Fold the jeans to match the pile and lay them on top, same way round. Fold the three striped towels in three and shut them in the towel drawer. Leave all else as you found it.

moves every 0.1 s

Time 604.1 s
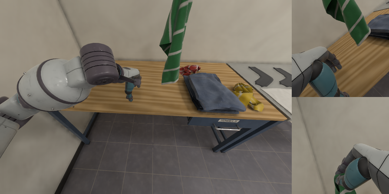C543 R538468378411536528507450586000t520548653i530565655m506559654e654523271 L485579345504599513474513404075t521490653i530394655m506394655e369573303 E505545

hold
hold
hold
hold
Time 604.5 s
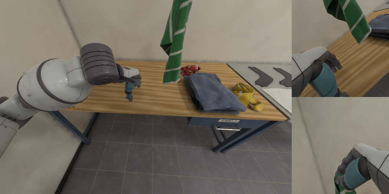C543 R538468378411536528507450586000t520548653i530565655m506559654e654523271 L485579345504599513474513404075t521490653i530394655m506394655e369573303 E505545

hold
hold
hold
R500504500 L499498504500499497500t500497501i500501500m500501500
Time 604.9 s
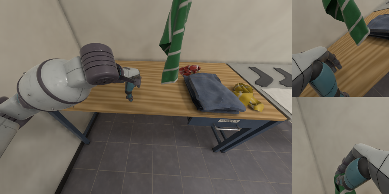C543 R538468377411537528507450586000t520548653i530565655m506559654e654523271 L485579345504599513474513404075t521490653i530394655m506394655e369573303 E505545

R500508499499500499500 L497495508500498494500t500494501i500505500m500505500
R499513499 L495492512500497490500t500490500i500508500m500508500
R498515498498500499500 L494491515500496487500t500490500i500510500m500511500
R498517498498500499500 L494491516500496486500t500498500i500502500m500501500
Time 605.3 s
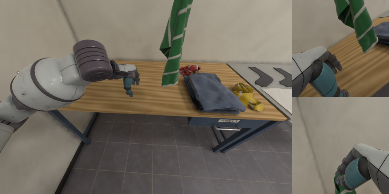C543 R538473377412538528506451587000t520548653i530565655m506559654e655525270 L484576350516598513480516403059t521481653i530402655m506402655e365575298 E505545

R498516499498500498500 L494491516500496486500t501489499i500508499m500504499
R498517499498500498500 L495491515501496485500t500501500i500502500m500502500
R498516499498500499500 L496492515501496485500t500501500i500501500m500501500
R498515499498500499500 L496492514500496485500t500492499i500506500m500504500
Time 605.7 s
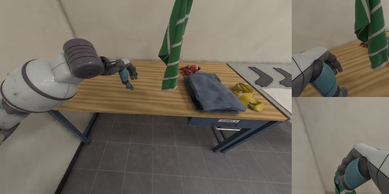C543 R537480376413540527505453588000t520548653i530565655m506559654e656527269 L482572357535592515489520403052t521478653i530406655m506405654e360577291 E505545

R498515500498500499500e502500496 L496493514500498486500t500499500i500501500m500501500e489505484
R498515500498500499500 L497493514501500486500t500495500i500504500m500503500e488504482
R498514500499501499500 L498494513501502485500t500504500i500497500m499500500
R498514499499501499500 L499494513501503485500t500503500m499500500
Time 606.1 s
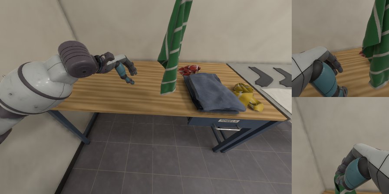C543 R536486376413542526505455589000t520548653i530565655m506559654e657527267 L482568363554583515494522403045t521474653i530409655m506407654e356580284 E505545

R498515500499500499500 L499495513501503485500m500499500
R498513501499500499500 L501494513501503485500
R497513501499500499500 L502495512500503485500
R497512500499500499500 L503496512500503485500
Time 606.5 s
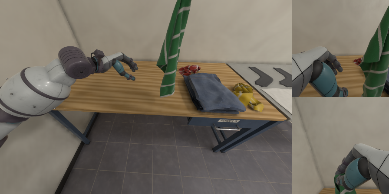C543 R535492376414544526505457590000t520548653i530565655m506559654e657529267 L483565368570570513494524403050t521477653i530407655m506406654e354584279 E505545

R497512500499501499500 L504497511501503485500
R498509500499501499500 L504497509501503488500
R498506500 L502498506501502491500
R499503500 L501498503
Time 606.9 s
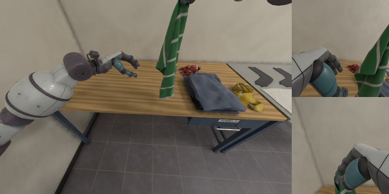C543 R535496376415545527506457590000t520548653i530565655m506559654e657530267 L485563372581558510494526404050t521477653i530407655m506406654e356588276 E505545

hold
R500500500
hold
hold
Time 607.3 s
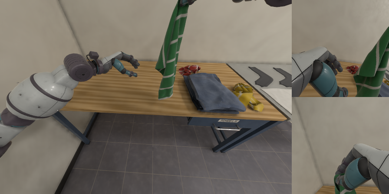C543 R534497377415545526505458590000t520548653i530565655m506559654e657531267 L485563372583555510494526404050t521477653i530407655m506406654e356589276 E505545

hold
hold
hold
hold
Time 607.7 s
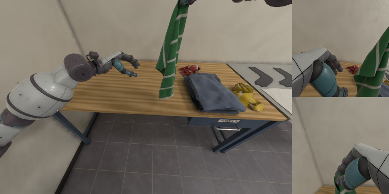C543 R534497377415545526505458590000t520548653i530565655m506559654e657531267 L485563372583555510494526404050t521477653i530407655m506406654e356589276 E505545

hold
R500496500 L503504500499500499500t500501500
R500492500 L506508500t500505500i500496500m500496500
R501487500 L510513500498500498500t500508500i500492500m500493500
R501484501 L512515500497501498500t500510500i500490500m500490500
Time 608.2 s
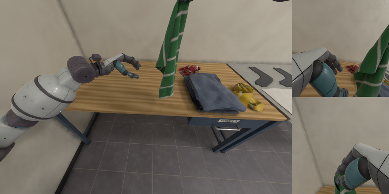C543 R534494377415545526505458590000t520548653i530565655m506559654e657530268 L487566372584554509495525403058t521481653i530403655m506403654e358592276 E505545

R501482501 L514517499497501498500t500511500i500489500m500489500
R500483500 L515516499497501498500t500511500i500490500m500490500
R500484500e498491503 L515516499497500498500m500493500
R500484500e498490502 L515514499498500498500e510512503
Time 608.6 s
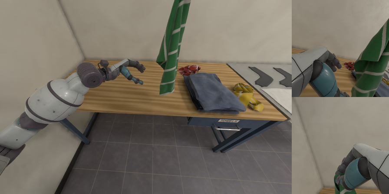C543 R535486377415545526505458590000t520548653i530565655m506559654e655526269 L493572372585552506494520402083t521493653i530391655m506390655e362597277 E505545

R500485500 L516514499498500497500e510511502
R500485499500500500500 L516512500497500497500e512511502
R500487500 L517515499496501498500
R501486500 L516513499497501499500
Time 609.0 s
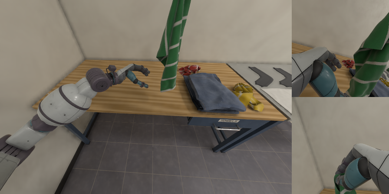C543 R535480377415545526505458590000t520548653i530565655m506559654e654523271 L501578371587549503494516402085t521495653i530390655m506389654e367602279 E505545

R501487500 L517513499497500499500
R500486500 L518512499497500499500
R499486500 L519511499497500499500
R500488500 L518510499497500499500
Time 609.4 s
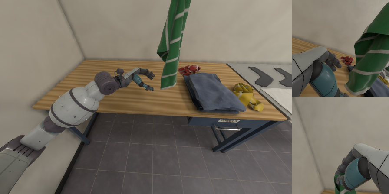C543 R535474377415545526505458591000t520548653i530565655m506559654e653521272 L508583371588548500494512401085t521495653i530390655m506389654e373608281 E505545

R500492500 L518510499497500499500
R500495500 L519509499497500499500
R500497500 L520508499
L520507499
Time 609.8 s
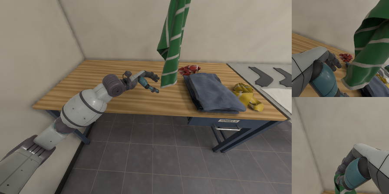C543 R535472377415545526505458591000t520548653i530565655m506559654e653520273 L516587370589546498494508401085t521495653i530390655m506389654e381613283 E505545

L520506499
L520505498
L516504499
L512503499
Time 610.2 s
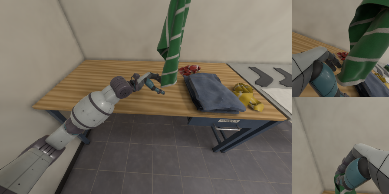C543 R535472377415545526505458591000t520548653i530565655m506559654e653520273 L524589370589546498494508401085t521495653i530390655m506389654e388617285 E505545

hold
L502500500
hold
L500500500
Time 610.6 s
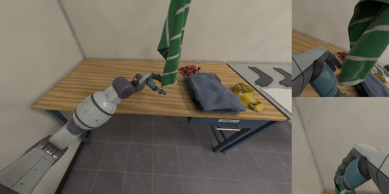C543 R535472377415545526505458590000t520548653i530565655m506559654e653520273 L526590370589546498494508401085t521495653i530390655m506389654e390618285 E505545

hold
hold
hold
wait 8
L500498499t500498500i500501500m500501500
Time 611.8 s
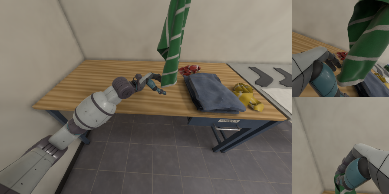C543 R535472377415545526505458590000t520548653i530565655m506559654e653520273 L526590370589546498494508401085t521495653i530390655m506389654e390618285 E505545

L499495497t500494500i500505500m500505500
L499492496t500494500
L499490495t500495500i500505500m500505500e497495503
L499489494t500495500i500505500m500505500
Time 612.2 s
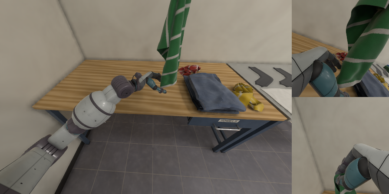C543 R535472377415545526505458590000t520548653i530565655m506559654e653520273 L526587369589546499494508401075t521490653i530394655m506394654e389617285 E505545

L499489494500499501500t500496500i500505500m500505500
L499491495t500496500i500505500m500505500
L500493497500500500500t500496500i500505500m500505500
L500496498t500496500i500505500m500505500
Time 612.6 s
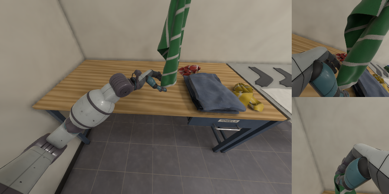C543 R535472377415545526505458590000t520548653i530565655m506559654e653520273 L525583366588547499495508400065t521485653i530400655m506399655e389616286 E505545

Lt500496500i500505500m500505500
Lt500496500i500505500m500505500
Lt500496500i500505500m500505500
Lt500496500i500505500m500505500
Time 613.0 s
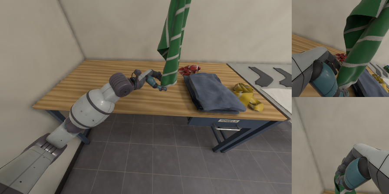C543 R535472377415545526505458590000t520548653i530565655m506559654e653520273 L525582366588547499495509401053t521480653i530407655m506407655e389616286 E505545

Lt500496500i500505500m500505500
Lt500496500i500505500m500505500
Lt500496500i500505500m500505500
Lt500496500i500505500m500505500
